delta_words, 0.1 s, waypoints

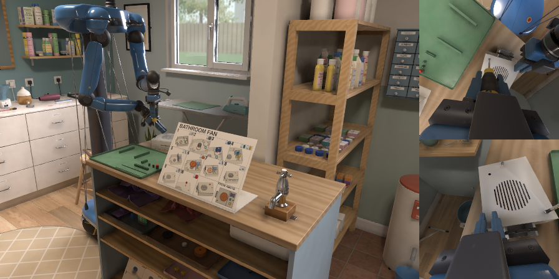R -283 565 1964, 72 66 -23, -31 0 -95, 14. L -319 435 1845, 0 100 0, 21 0 98, 33. Base. Camera 639, 1 30 95, 100 -2 0

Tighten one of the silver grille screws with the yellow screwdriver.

R left 1 down 3 near 1 tipaway 0 L up 2 ccw 17 close 33 B500500501
